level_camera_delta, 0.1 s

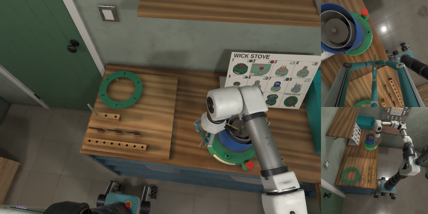R 149 783 256, 0 100 0, -89 0 -45, 7, tips 0 -9 200, 9 5 199, -9 5 199. Base. Camera 1893, -4 89 45, 100 4 0

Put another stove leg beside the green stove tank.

R566498475501525500493t500508497i487494495m514492494 B500500500
